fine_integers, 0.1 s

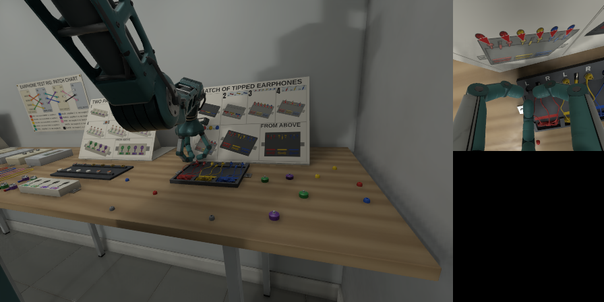R 224 509 25, 0 0 -100, 22 -98 0, 18, tips 0 -18 136, 15 9 137, -15 9 136. Base. Camera 195 -172 255, 20 93 -30, 97 -24 -10
22379,50912,2493,-31203,-3489,-10,1801,0,-1767,13632,1486,858,13658,-1479,854,13640,0,0,0

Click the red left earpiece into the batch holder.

22373,50907,2673,-31213,-3490,-4,1702,0,-1660,13630,1501,884,13676,-1528,849,13664,2,0,-1
